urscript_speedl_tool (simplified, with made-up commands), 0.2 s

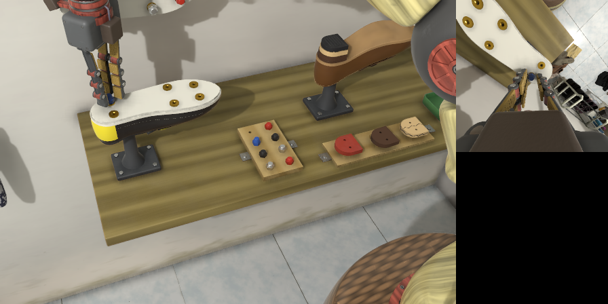R -221 593 719, -1 100 0, -43 -1 -90, 22. Camera 787, 1 72 69, 100 -1 0

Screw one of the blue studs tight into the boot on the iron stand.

speedl(in_tool([0.002, 0.000, 0.000, 0.00, 0.01, -0.13]), a=5)
rq_move(199)
